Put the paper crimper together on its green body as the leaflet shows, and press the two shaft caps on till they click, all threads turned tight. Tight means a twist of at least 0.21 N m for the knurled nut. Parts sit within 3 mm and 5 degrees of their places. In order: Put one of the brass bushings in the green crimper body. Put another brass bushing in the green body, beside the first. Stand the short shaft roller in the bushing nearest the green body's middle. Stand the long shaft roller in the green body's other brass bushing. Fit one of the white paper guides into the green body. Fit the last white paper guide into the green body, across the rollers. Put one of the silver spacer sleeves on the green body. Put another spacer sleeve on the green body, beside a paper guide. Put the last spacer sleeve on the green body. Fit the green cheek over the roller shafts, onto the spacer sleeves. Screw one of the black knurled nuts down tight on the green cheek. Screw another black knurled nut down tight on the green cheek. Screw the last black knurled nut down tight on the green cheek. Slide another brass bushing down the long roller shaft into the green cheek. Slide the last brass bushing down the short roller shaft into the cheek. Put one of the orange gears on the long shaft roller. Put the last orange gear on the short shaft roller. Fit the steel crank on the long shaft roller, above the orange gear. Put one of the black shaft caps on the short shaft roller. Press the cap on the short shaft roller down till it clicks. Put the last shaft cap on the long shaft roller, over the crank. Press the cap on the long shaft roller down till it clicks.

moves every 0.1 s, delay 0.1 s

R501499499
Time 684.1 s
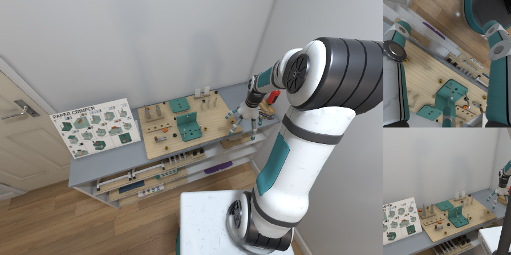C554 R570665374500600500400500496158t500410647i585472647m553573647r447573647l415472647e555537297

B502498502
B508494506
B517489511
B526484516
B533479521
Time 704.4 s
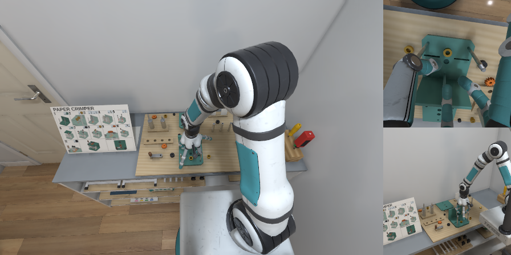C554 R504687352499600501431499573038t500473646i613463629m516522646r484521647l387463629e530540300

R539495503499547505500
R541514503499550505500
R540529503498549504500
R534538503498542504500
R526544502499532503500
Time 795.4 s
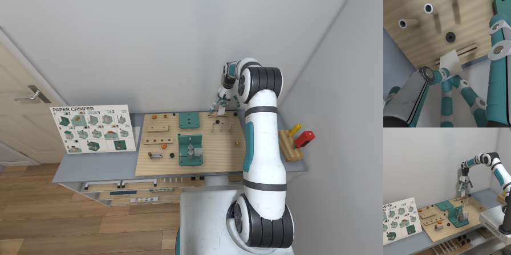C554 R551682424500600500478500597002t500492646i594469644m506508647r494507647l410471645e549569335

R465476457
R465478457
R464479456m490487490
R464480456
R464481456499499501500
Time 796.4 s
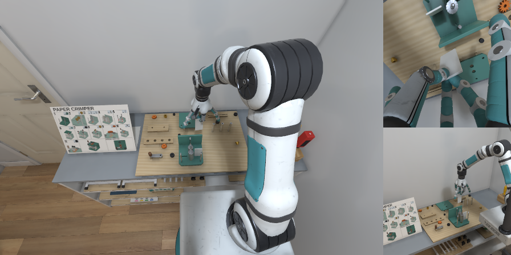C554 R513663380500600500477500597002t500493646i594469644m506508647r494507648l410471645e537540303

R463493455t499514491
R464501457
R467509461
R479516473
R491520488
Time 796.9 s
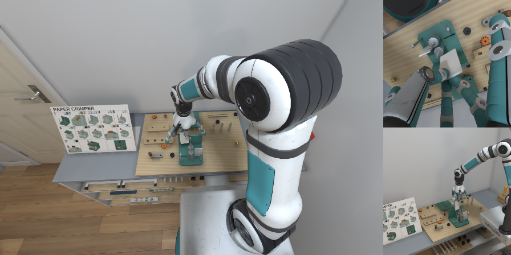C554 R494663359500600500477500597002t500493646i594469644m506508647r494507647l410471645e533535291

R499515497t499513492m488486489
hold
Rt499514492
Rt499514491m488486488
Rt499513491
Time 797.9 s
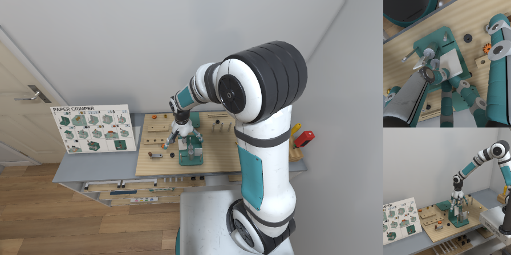C554 R493676358500600497480503598002t500493646i594469644m505508647r494508648l410471645e528539297

R501534504497505501500t498514491
R501528503497504501500t498514491
R501521502498503500500t498514491
R501511501499502500500t498514491
Rt498514491
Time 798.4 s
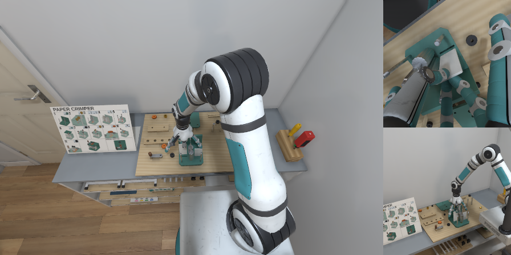C554 R493692360499600491488509599002t500493646i594469644m505508647r494508648l410471645e523548310

Rt498514491
Rt498514491
Rt498514491r507493495
R501501498t498514491
R501503497t498514491
R501504496t498514491
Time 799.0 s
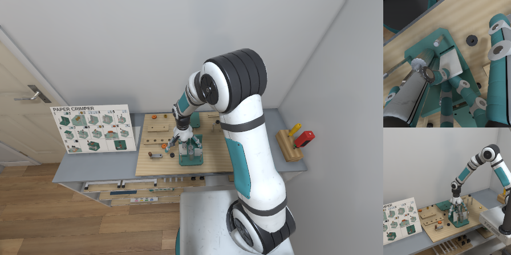C554 R493692360499600491488509599002t500493646i594469644m505508647r494508648l410471645e523548311

R501504496501500500500t498514491
R501504496t498514491
R501504498t498514491
R501504499t498514491
R502504499t498514491
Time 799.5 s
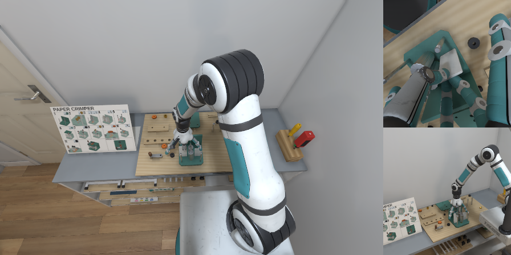C554 R493695359499600492488508599002t500493646i594469644m505508647r494508648l410471645e521550312

R501503499t498514491
Rt498514491
R501499499t498514491m489485488r507494495
Rt497513491
Rt497514491r507493494
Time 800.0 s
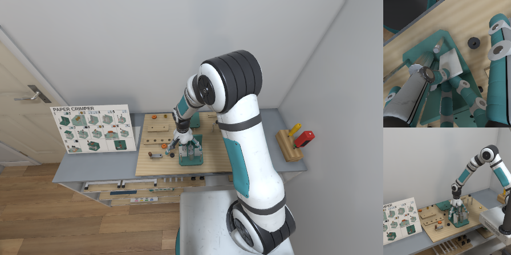C554 R492695359499600492488508599002t500493646i594469644m505508647r494508648l410471645e521550312

Rt497514491
Rt497513492
Rt497513491
R502499499t497513491r508493495
R502499501t497514491
R501499502t497513492
R500499502t498512493m491486490r510490492
R501500500501500500500t498512493m493487491r509489491
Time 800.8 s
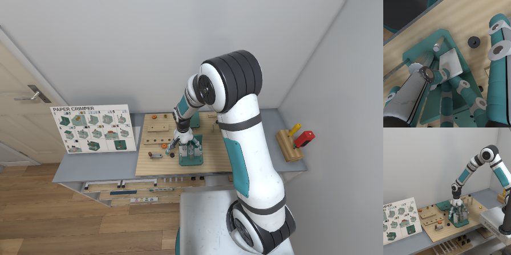C554 R493695360499600492488508599002t500493646i594469644m505508647r494508648l410471645e522550312

R501500497502500500500t498513492m491486490r510490492
R501501495504500500500t498513492r510491492
R501501494505500500500t498513492
R502501493505500501500t498513492
R501502494505500501500t498513492
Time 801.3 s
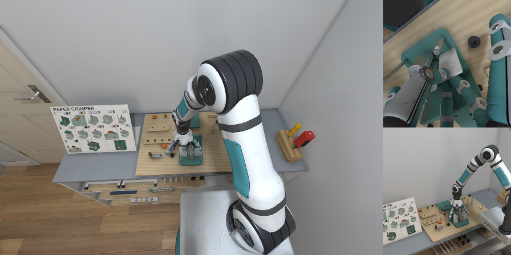C554 R493696359499600496488503599002t500493646i594469644m506508647r494507647l410471645e521549311

R501502494504500500500t498513492
R501502494504500500500t498513492
Rt498513492
R501500498t498513492
Rt498513492
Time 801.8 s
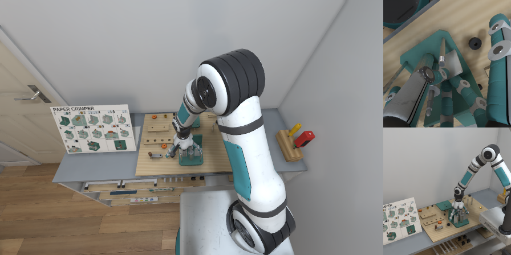C554 R493697356499600504488496599002t500493646i594469644m506508647r494507647l410471645e521548308

Rt498513492
Rt498511493m492488491r508492493
Rt499505498m497495497r504497498
R501499499501500500500t500499500m500501500r500501500
hold
Rm500500499r500500499
R501500499t500499499m500500499r500500499
Rt500498499m501501499r499502499
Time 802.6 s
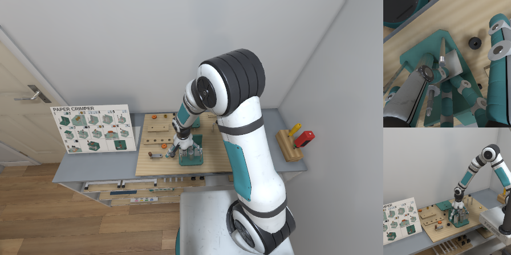C554 R493697356499600504488496599006t500491646i594469644m507510647r493509648l410471645e521547308

Rt500493500i504499497m503504500r497505500l495498497
Rt500493501i510497493r497505500l487496492
Ri511496492r498503500l487495492
Ri512496491m501501500l487496491
Ri510497492l489496491
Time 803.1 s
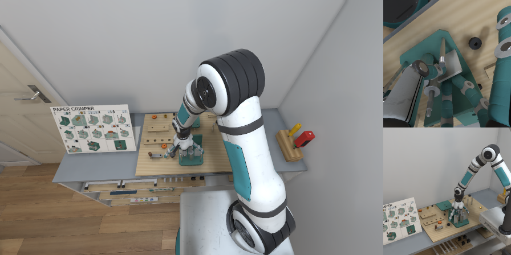C554 R493698356499600504488496599017t500483647i603466637m510513647r490513647l398467638e521548308

R501497499i508498494l492497493
R501490499l494498495
R501481499i502499498
R504469502500498500500
R509459507500495500500
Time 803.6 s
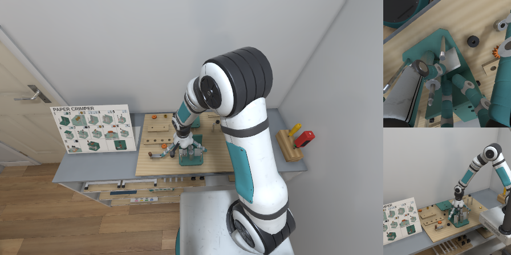C554 R493692356499600504487496599017t500483647i612464630m510513647r490513647l387463629e522545306

R521462519499488500500i501500499
R533474532499481499500
R539487540499477499500
R541495542499475499500
R542501542500474498500
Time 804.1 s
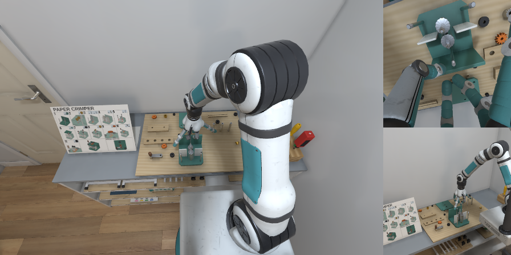C554 R507678371498600502458497591017t500483647i613464629m510513647r490513647l387463629e532541303

R542505541500474498500
R541507541500475499500
R541509541500475499500
R540512539500476499500
R536514535500478499500
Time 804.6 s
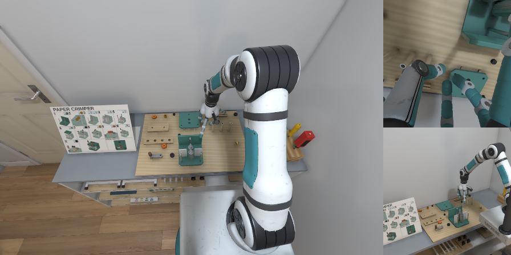C554 R531683396499600500419499558017t500483647i613464629m510513647r490513647l387463629e541552320

R526516525500485499500
R514517513501492499500
R506511504501496499500
R502503500
hold
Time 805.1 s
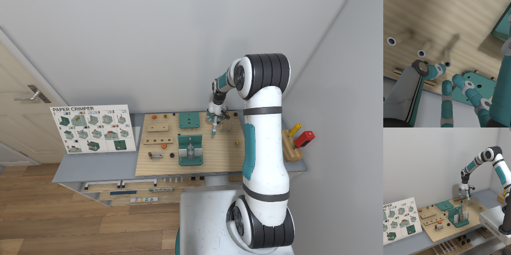C554 R539689403500600500410500544017t500483647i613464629m510513647r490513647l387463629e544558327

hold
R500504499500493501500t500498500m501502500r499502500
R500509499500486501500t500495500m503504500r497505500
R501515499500483500500m503504500
R501518499501484500500r498503500
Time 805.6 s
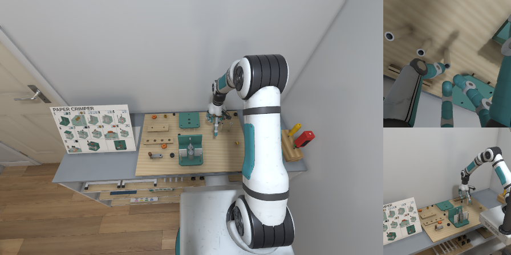C554 R539692403499600500405500532023t500480647i613464629m511516647r489516647l387463629e544560328

R501520498501490500500
R501518498
R501510499
R501503499500500500500
hold
